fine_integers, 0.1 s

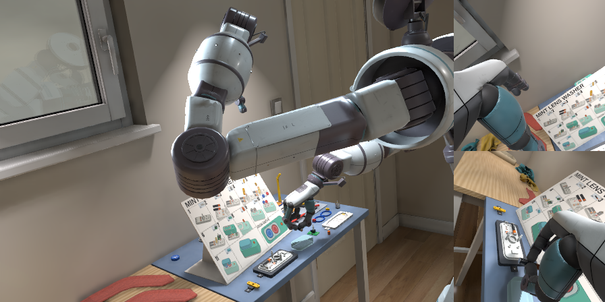R 474 61 82, 8 18 -98, 48 86 19, 0, tips 24 44 133, 27 68 136, 9 56 79. L 536 272 560, 0 0 -100, -100 0 0, 119, tips 22 14 152, 30 -130 154, 6 -130 154. Base. Camera -348 1169 740, 69 -69 -24, -72 -68 -14
47382,6133,8200,7795,29939,2964,0,2448,4405,13290,2743,6826,13608,888,5600,7908,53582,27193,55994,22204,-22206,-2,11900,2151,1365,15190,2990,-12961,15359,581,-13012,15448,0,0,0

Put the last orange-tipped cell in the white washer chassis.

47447,9783,7915,11974,27825,3224,0,2514,4724,13181,2826,6368,13372,890,5610,7910,53582,27233,55985,22205,-22207,0,11900,2151,1365,15190,2990,-12961,15359,581,-13012,15448,-8,-5,-2
